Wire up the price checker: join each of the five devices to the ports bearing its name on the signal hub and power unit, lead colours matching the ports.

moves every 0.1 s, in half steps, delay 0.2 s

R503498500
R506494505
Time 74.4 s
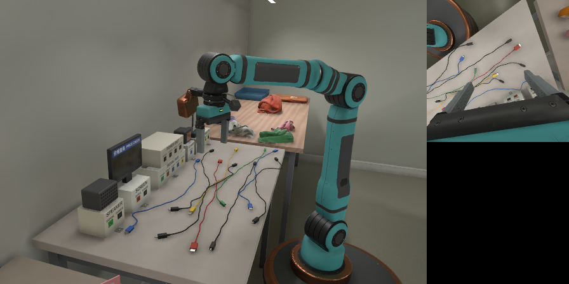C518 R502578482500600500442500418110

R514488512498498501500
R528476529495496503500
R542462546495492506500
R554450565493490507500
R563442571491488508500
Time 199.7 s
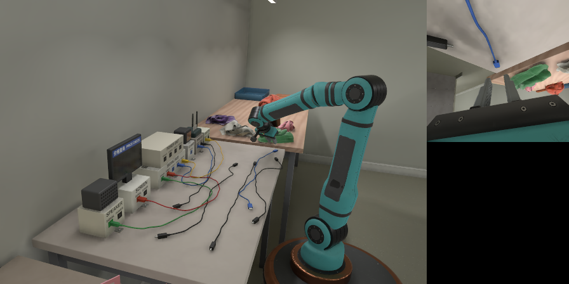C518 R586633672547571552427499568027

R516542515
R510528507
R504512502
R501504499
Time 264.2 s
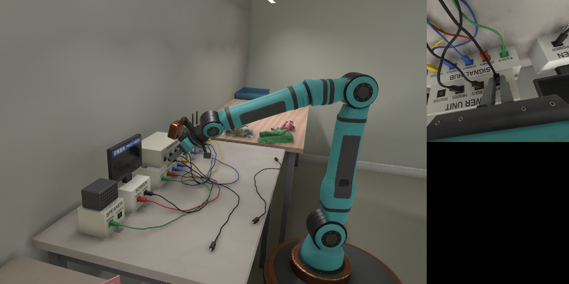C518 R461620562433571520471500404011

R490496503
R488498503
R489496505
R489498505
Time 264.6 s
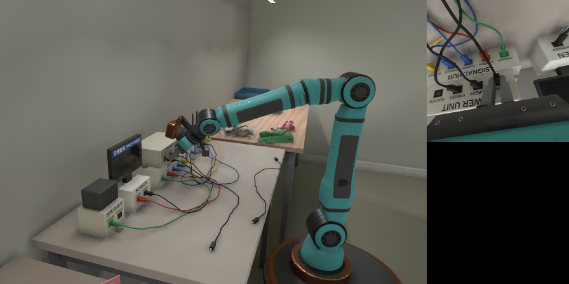C518 R459619562435574519472500404011

R485498506
R481498507
R479496508
R477496509
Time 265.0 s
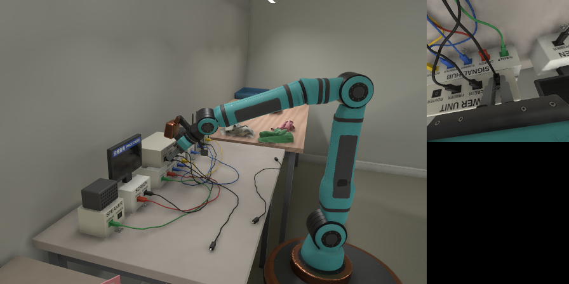C518 R458620563436575519472500404011

R477496509
R502498499501500502500
R508496498501500502500
hold
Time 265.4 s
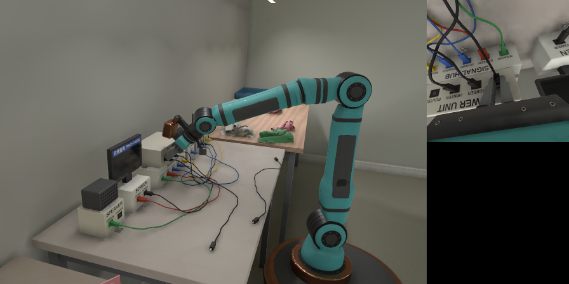C518 R457620563437575518472500404011

R506496500501500502500
hold
hold
R508496500501500502500
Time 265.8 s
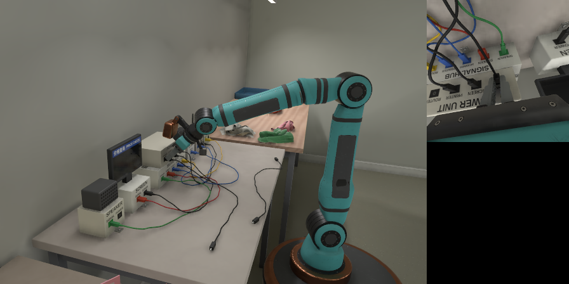C518 R457620563436575518472500404011

R510496499
hold
hold
R502496501500500500500
hold
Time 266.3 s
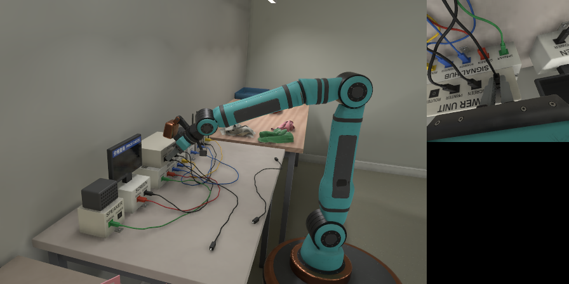C518 R457620563435573518473500404011

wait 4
R502498501
hold
R502498501500500500511
hold
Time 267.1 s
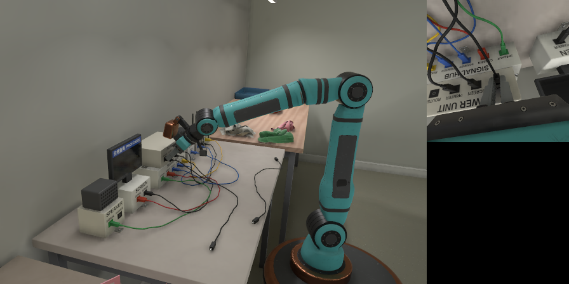C518 R457620563435574518473500404011

hold
hold
R506494498
R515484496
R529472492500498500500
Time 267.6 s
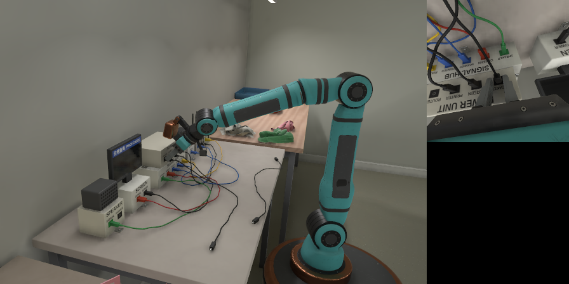C518 R457620563435574518473500404022

R548454484500490500500
R562444476500480500500
R568448459501468502500
R564462440500460502500
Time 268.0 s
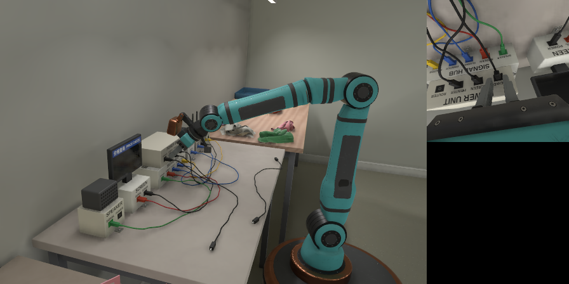C518 R462615561434574516476500403022

R556482423500458502500
R549494410500456500500
R546502402500456500500
R544506397498456500500
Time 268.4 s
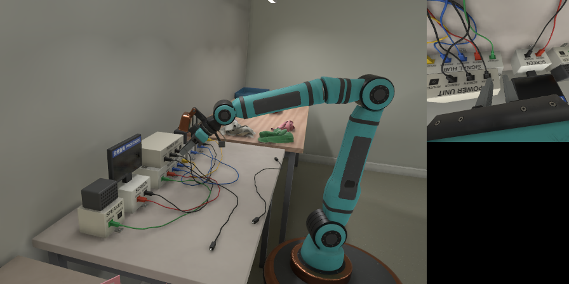C518 R473609551432573501499500400022

R546508396498456500500
R545508396498456502500
R544510397498454502500
R543514396498454501500
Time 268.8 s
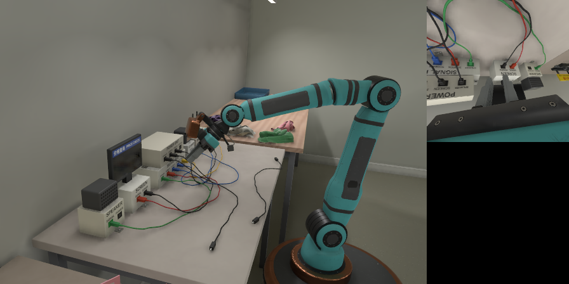C518 R481610533434573483525500403022

R544516399498454499500
R544520397498456499500
R543524398499456502500
R544530400499456502500
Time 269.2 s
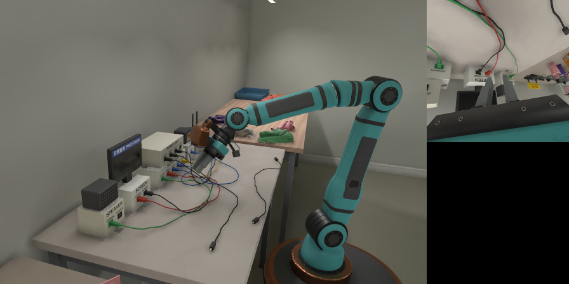C518 R488613515440572465550500414022

R544532401497454500500
R543532401497454500500
R544532401499454499500
R543534401499456499500
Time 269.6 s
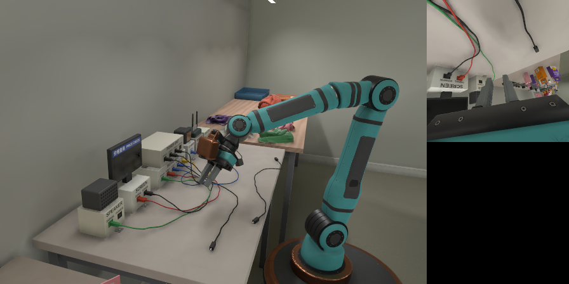C518 R496618498451572450572501430022

R543534402499456498500
R542534406497458499500
R540528415497460499500
R533524429498466501500
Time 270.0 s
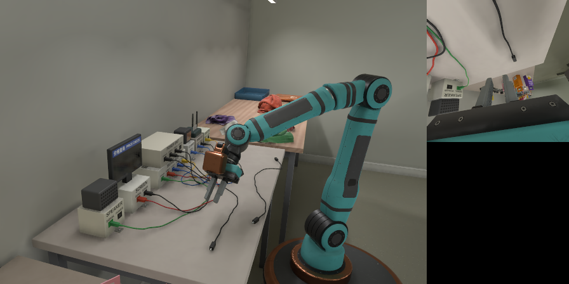C518 R503624480466572439587500452022

R524516450498476501500
R517512466500484500500
R509504484499492498500
hold
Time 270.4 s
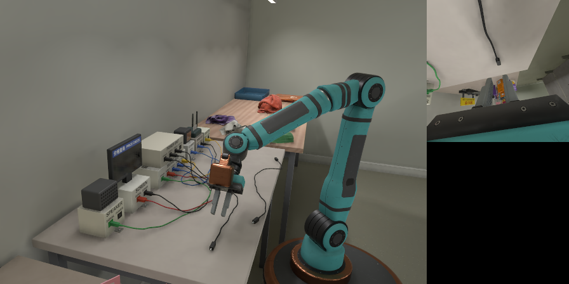C518 R508628469477571433595501469022

hold
R502500499
R499510490
R496524478
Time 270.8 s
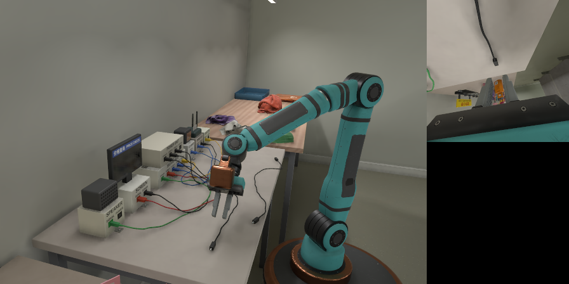C518 R509629467480571433596500471022

R489544464
R485562452
R486566454
R491562463
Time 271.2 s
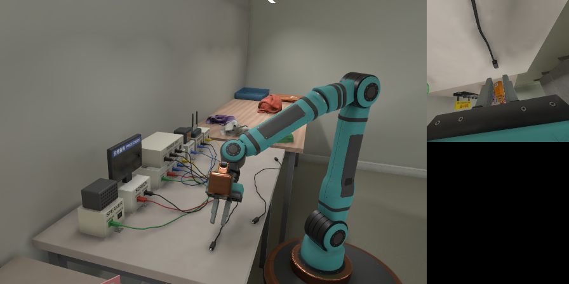C518 R507634463480571433596500471022

R496546478
R498530488
R501514496
hold
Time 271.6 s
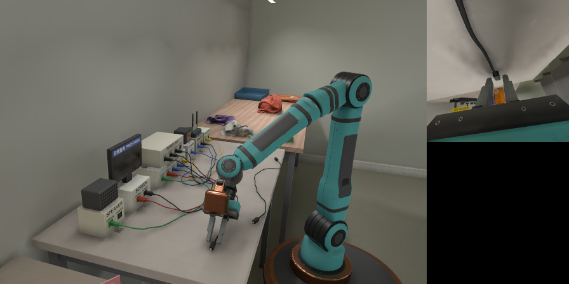C518 R505645457480571433596500471022

hold
hold
R502496499498500501478
hold
hold
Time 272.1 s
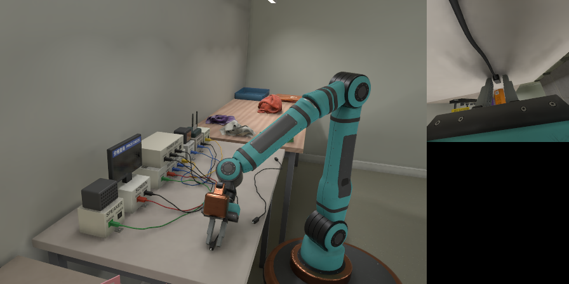C518 R505646456480571433596500471022

hold
R502496501
R502486501
R503472503501502502500
R503446503501512502500
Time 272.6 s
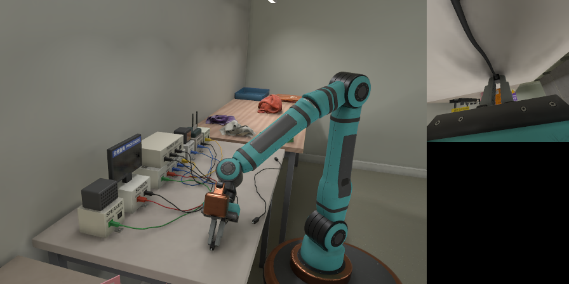C518 R505646456480570432596500471011

R502426506500524500500
R499414509500536500500
R493418511500542500500
R479434512501546502500
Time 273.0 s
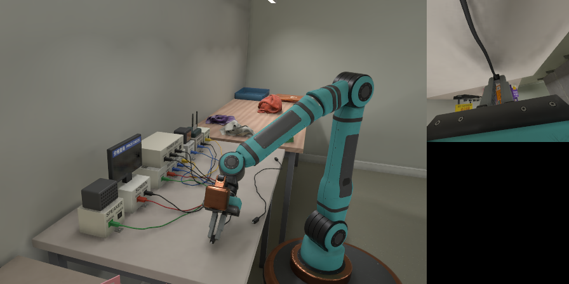C518 R505639457475571434594500465011

R463454515501546502500
R444478520498548501500
R430492523498548501500
R421502524498548501500
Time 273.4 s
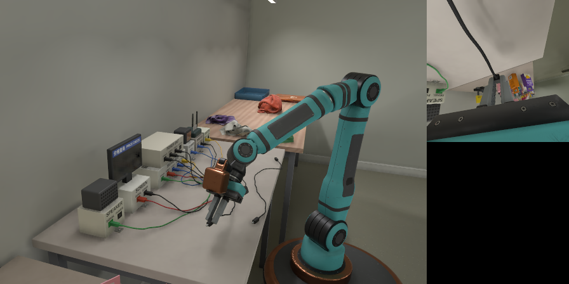C518 R501627459459571443581500442011

R418506527500548500500
R417510527500548500500
R415510528502548501500
R416512529502548501500
